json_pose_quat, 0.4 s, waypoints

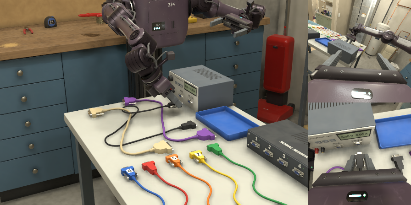R 708 -246 39, 3 62 -79, 100 -6 0, 31. L 471 101 204, 33 -94 -7, -91 -34 24, 110. Camera 1857 -855 564, -84 39 -38, 43 90 -3
{"right": {"position": [0.708, -0.246, 0.039], "rotation": [0.224, -0.688, -0.649, -0.237], "gripper": 0.031}, "left": {"position": [0.471, 0.101, 0.204], "rotation": [0.457, 0.644, -0.348, 0.506], "gripper": 0.110}}

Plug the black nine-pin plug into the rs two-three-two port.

{"right": {"position": [0.709, -0.231, 0.038], "rotation": [0.232, -0.667, -0.669, -0.231], "gripper": 0.000}, "left": {"position": [0.471, 0.102, 0.204], "rotation": [0.456, 0.644, -0.348, 0.506]}}
